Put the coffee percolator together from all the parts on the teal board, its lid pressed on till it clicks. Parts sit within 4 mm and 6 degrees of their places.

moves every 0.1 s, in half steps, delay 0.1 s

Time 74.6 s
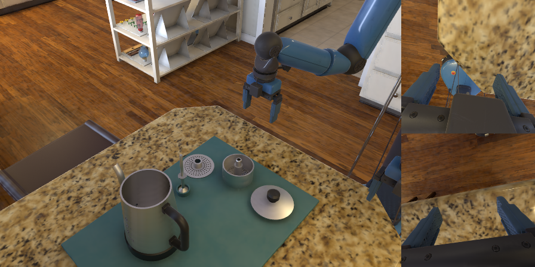C541 R545669462500600500571500429094e617635488 L611669368500600500429500571094e680629402

hold
R496496503499496502500
R491488504498488504500
R487482509497478505500
R484480510496472507500
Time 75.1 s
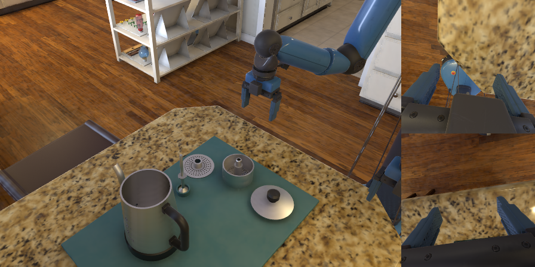C541 R544667462498600499575501434094e616635488 L611669368500600500429500571094e680629402

R481480511496468509500
R481480511498466513500
R484482510500466513500
R485482508503466513500
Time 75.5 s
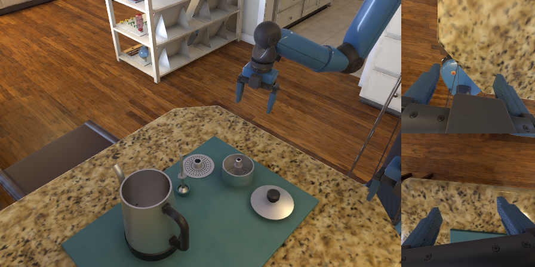C541 R540663465491600496589506455094e616635489 L611669368500600500429500571094e680629402

R484482510505466512500
R484484510507468513500
R485484508507468513500
R487482509510468512500
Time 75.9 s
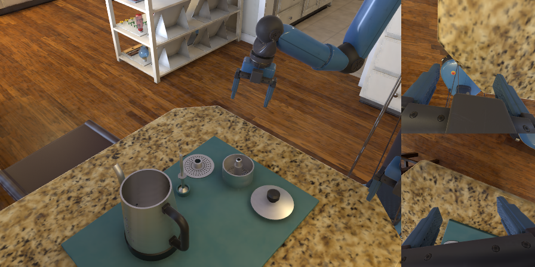C541 R536659467483598496596516479094e616635489 L611669368500600500429500571094e680629402

R486482511512468513500
R485482508514468512500
R485484508515470510500
R484482510517470511500
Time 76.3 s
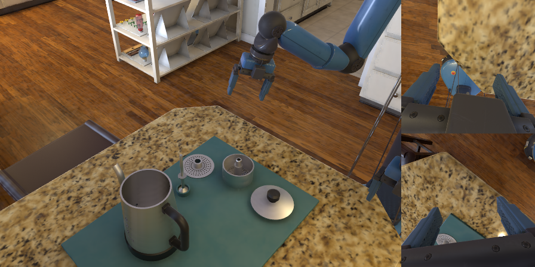C541 R533655469475597500597525506094e616635489 L611669368500600500429500571094e680629402

R483480512518472509500
R483480512519474507500
R484482510516478504500
R487486507513484502500
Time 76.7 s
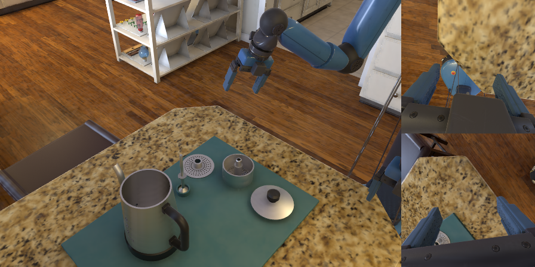C541 R529651471468595507591528529094e615635488 L611669368500600500429500571094e680629402

R494492504508492502500
R499496502
hold
hold
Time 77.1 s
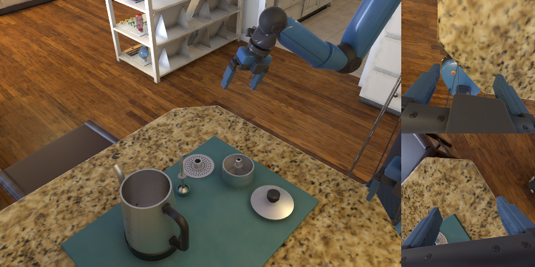C541 R528649472467594510589528536094e613634488 L611669368500600500429500571094e680629402

hold
B502500504
B508499513
B515498525
B522498536
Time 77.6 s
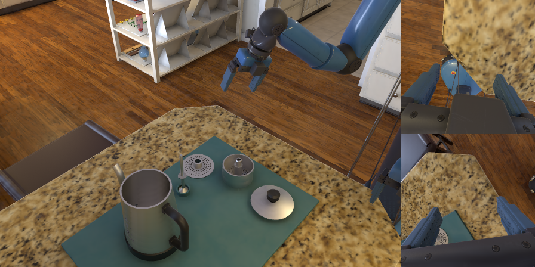C541 R527649467467594509588528538094e612634485 L612668365500600500427500569094e680629401

B527498544
B529497548
B529497550
B527498547
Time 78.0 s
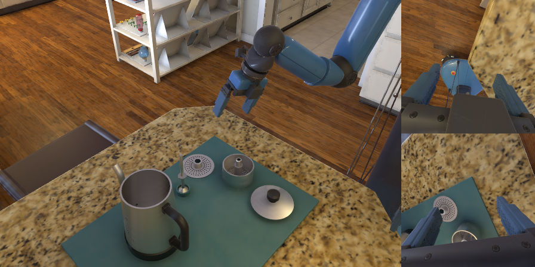C541 R519650435466594504582527550094e603634468 L618669346500600500419500558094e681629393

B524498541
B518498532
B511498520
hold
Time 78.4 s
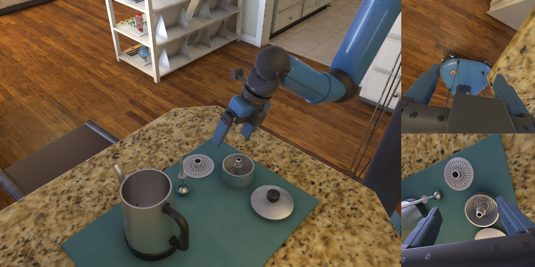C541 R518650408466594501576527559094e595634448 L626669332500600500412500548094e684629384

hold
hold
hold
hold
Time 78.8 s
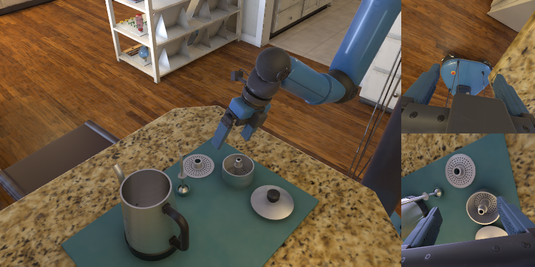C541 R518649409466594500576528559094e595634447 L626668333500600500412500548094e684629385

hold
hold
R500500500
hold
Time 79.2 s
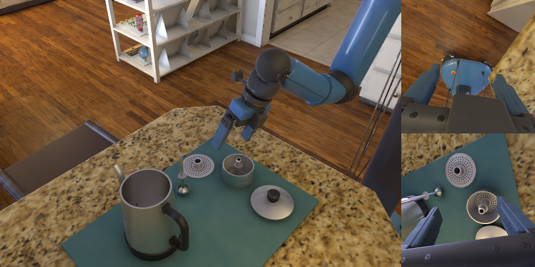C541 R518650408466594500576528559094e595634447 L626669332500600500412500548094e684629384

hold
R491492496501492503460
R479488489504484504460
R470484485507478508460
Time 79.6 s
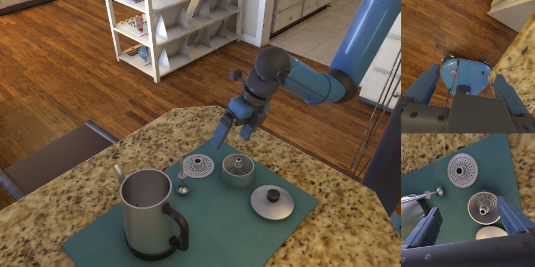C541 R516649408464593499573528562093e595634447 L626669332500600500412500548094e684629384

R465482485509474509460
R467482486511470510473
R469480487510468512500
R471482487510470512500
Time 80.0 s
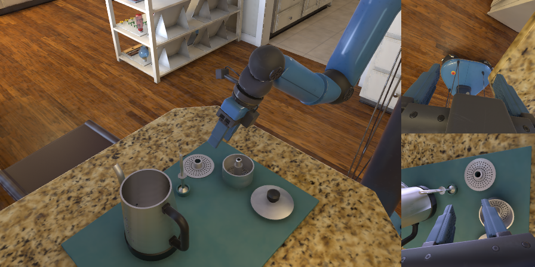C541 R508644404457590498553527580046e590632444 L626669332500600500412500548094e684629384

R471482487512470513500
R473482487513470511500
R473484487513470511500
R472484488513470513500
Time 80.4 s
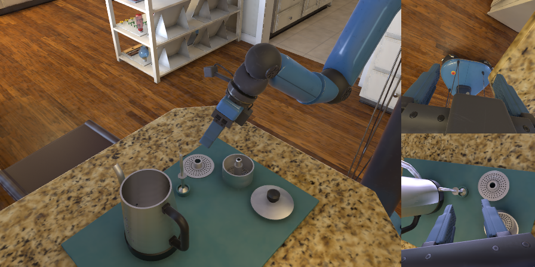C541 R503641401452587496534523591046e588631443 L626669332500600500412500548094e684629384

R472484488513472513500
R473482487513472513500
R471482486514470512500
R470482485514472512500
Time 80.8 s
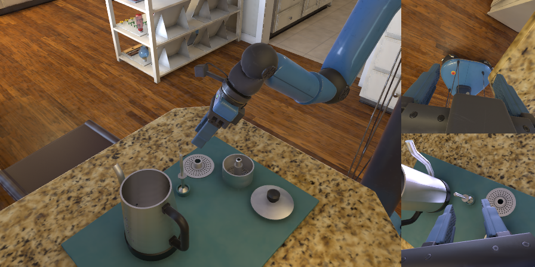C541 R496638398444583493511515598046e586630441 L626669332500600500412500548094e684629384

R467482486513472513500
R465482485513472513500
R465484485514476512500
R471494486509484509500
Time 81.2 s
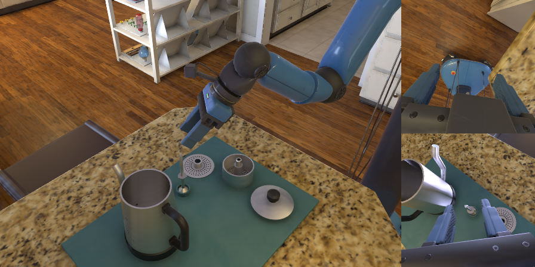C541 R489634395439578489488504599046e583628440 L626669332500600500412500548094e684629384

R480506490504492504500
R490506497501496503500
hold
R502498501500500500500
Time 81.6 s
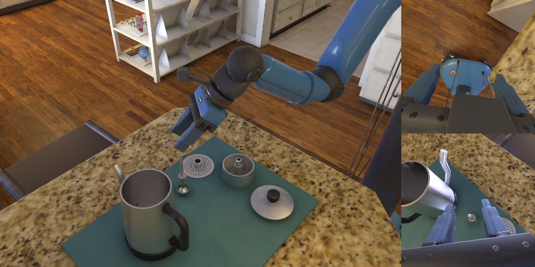C541 R485634393437577488482500598046e581627439 L626669332500600500412500548094e684629384

R500498500
hold
R500504500500500500476
R501520498
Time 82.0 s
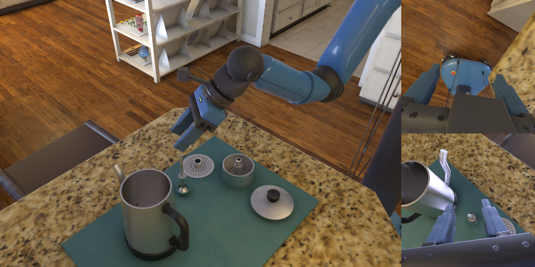C541 R485634393437577488482500598046e581627439 L626669332500600500412500548094e684629384

R502538496
R502550496
R502552496
R501540498
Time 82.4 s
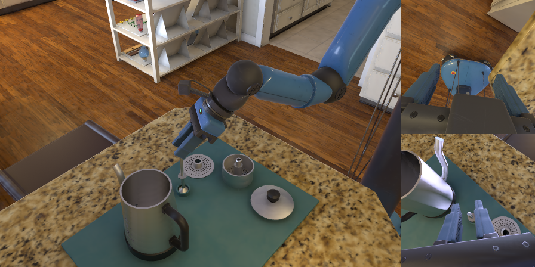C541 R485643392437577489482500598022e583628440 L626669332500600500412500548094e684629384

R500526500
R500516500
R500510500500500500478
hold
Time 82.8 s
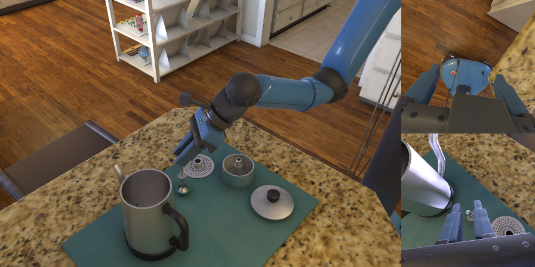C541 R485649392437577488482500598022e585629441 L626669332500600500412500548094e684629384

R502502501
hold
R500500500
hold
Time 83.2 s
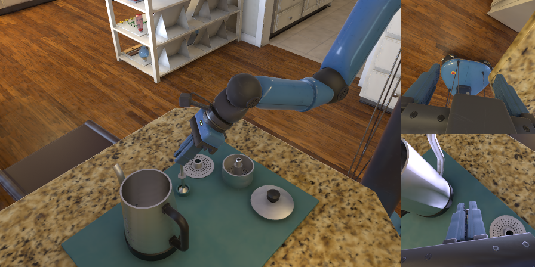C541 R485650392437577488482500598007e585629441 L626669332500600500412500548094e684629384

hold
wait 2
R500478500
R500452500
R498428495
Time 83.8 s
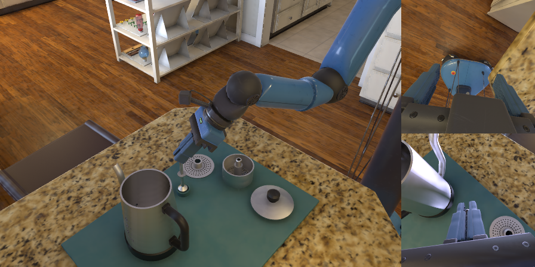C541 R485645392437577488482500598006e584628440 L626669332500600500412500548094e684629384

R496414489500498500500
R491408478502496501500
R483410467500494500500
R481410462500492500500
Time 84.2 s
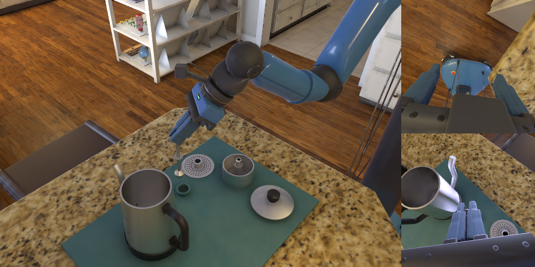C541 R483625387437577487479500598006e576622434 L626669332500600500412500548094e684629384

R481410462500492500500
R481410462500492500500
R480412459500494500500
R478430451500494500500
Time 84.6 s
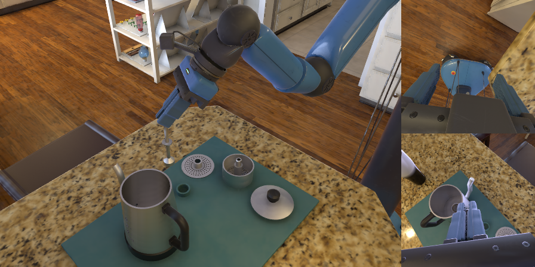C541 R479608380438577484474500597006e568614427 L626669332500600500412500548094e684629384

R473452442499494502500
R469480433499494502500
R467502427500494500500
R475512443
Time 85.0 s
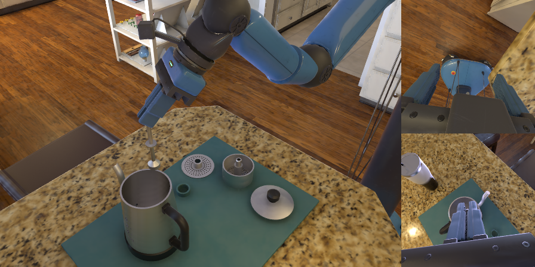C541 R472600364439577481469499595006e560598417 L626669332500600500412500548094e684629384

R483514467
R492510485
hold
hold
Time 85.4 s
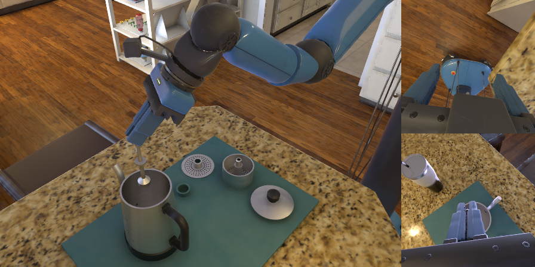C541 R469602359439577481469500595006e559596415 L626669332500600500412500548094e684629384

hold
R501518503500498500500
R501538503498498499500
R498562504
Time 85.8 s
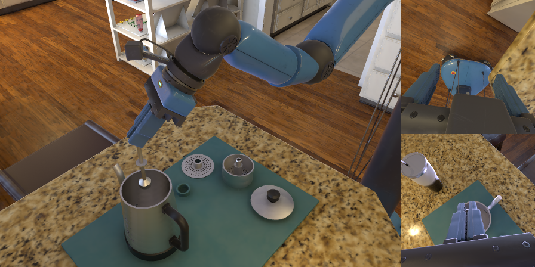C541 R470607359439577480468500595006e560598416 L626669332500600500412500548094e684629384

R499578502
R501588503
R502590501
R502580501
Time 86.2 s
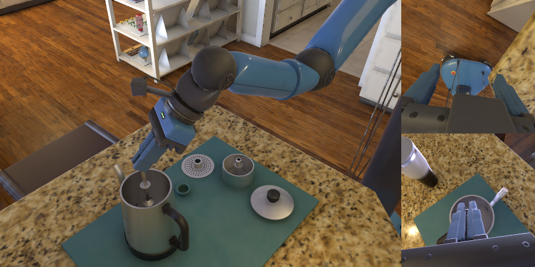C541 R469626360439577479468500595006e564605420 L626669332500600500412500548094e684629384

R502562501
R502546501
R500536500
R500530500
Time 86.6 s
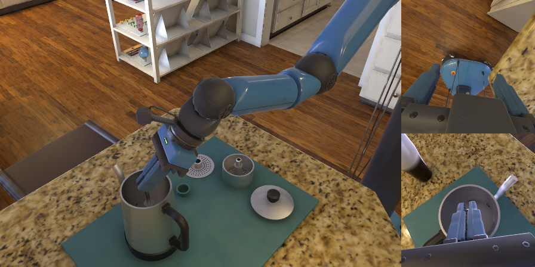C541 R469637360439577479468501595006e566608421 L626669332500600500412500548094e684629384

R502526501
R502516501
R500508500500500500515
R500504500
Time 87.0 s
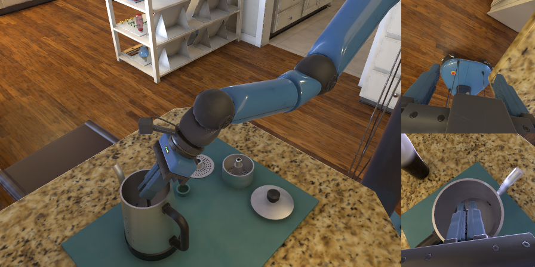C541 R469641360439577479468501595006e567609421 L626669332500600500412500548094e684629384

hold
R500502500
hold
hold
